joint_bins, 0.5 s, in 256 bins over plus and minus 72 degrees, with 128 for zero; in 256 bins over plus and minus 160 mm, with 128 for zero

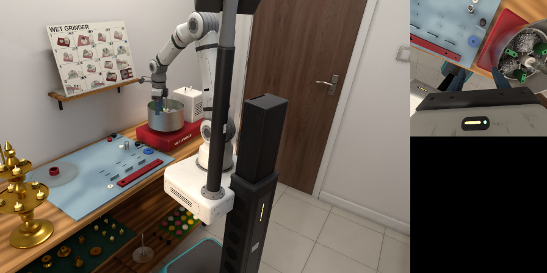R joints 2 13 120 0 48 -44, 482 -17 1030, 0 0 -100, 66 -75 0, 62. Torso joints 522. Base. Camera -656 809 1611, 62 -64 -46, -69 -72 6

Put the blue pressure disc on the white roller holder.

119 150 131 128 102 137 163 128 128 128 128
